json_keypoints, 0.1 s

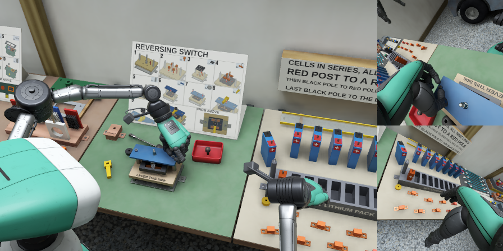R 535 -308 1069, 0 0 -100, 100 0 0, 96, tips 15 -12 123, 21 106 124, 4 106 125, -13 107 122, -28 104 102. L 532 120 947, 0 1 -100, 10 99 1, 5, tips 18 -33 106, 18 -62 107, 6 -44 69, -10 -41 61, -21 -40 55. Base. Camera -41 -550 1926, 50 52 -69, 68 -73 -5
{"right": {"points": [535.0, -308.4, 1188.8, 476.9, -308.3, 1068.9, 592.9, -308.3, 1068.8], "thumb": [14.9, -12.0, 123.1], "index": [21.1, 105.6, 124.2], "middle": [3.9, 106.3, 125.3], "ring": [-12.5, 106.7, 121.6], "little": [-28.2, 104.4, 102.2]}, "left": {"points": [532.2, 118.7, 1067.2, 533.3, 132.7, 947.3, 530.6, 107.5, 947.0], "thumb": [18.0, -32.6, 105.8], "index": [18.4, -61.8, 107.4], "middle": [6.3, -44.2, 69.4], "ring": [-9.8, -41.3, 60.7], "little": [-21.5, -39.6, 54.9]}, "base": [0.0, 0.0, 0.000]}

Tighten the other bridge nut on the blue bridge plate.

{"right": {"points": [534.9, -308.5, 1188.7, 476.8, -308.5, 1068.8, 592.8, -308.5, 1068.7]}, "left": {"points": [531.9, 120.5, 1067.1, 526.9, 132.4, 947.1, 535.9, 108.7, 947.1], "thumb": [18.0, -32.4, 105.7], "index": [18.0, -61.1, 107.3], "middle": [6.3, -43.6, 73.4], "ring": [-9.8, -39.2, 64.4], "little": [-22.0, -40.4, 55.9]}, "base": [0.0, 0.1, 0.000]}
